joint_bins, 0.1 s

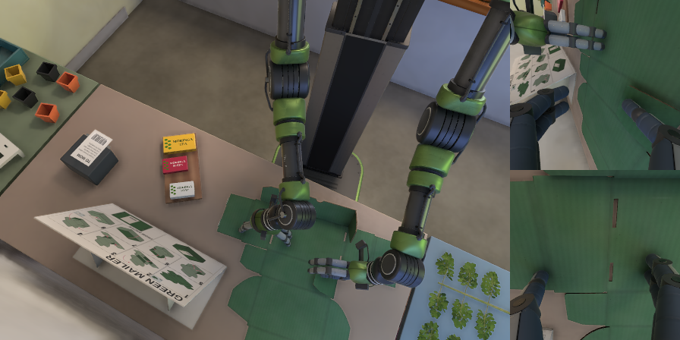R joints -20 16 60 -38 -89 -69, 524 -129 876, 0 0 -100, -9 100 0, 126, tips 0 -73 146, 12 74 146, -12 74 147. L joints -2 21 52 22 -71 -87, 590 48 925, 12 -86 -49, -7 48 -87, 70, tips 0 45 145, 12 -42 147, -12 -42 147. Torso joints 826. Base. Camera 820 -75 1936, -42 -13 -90, -30 95 1

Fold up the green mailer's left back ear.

128 128 128 128 128 128 255 128 127 128 128 128 128 128 128 128 131 125 140 127 119 129 144 128 128 128 128 128 128 128 128 128 128 128 128 128
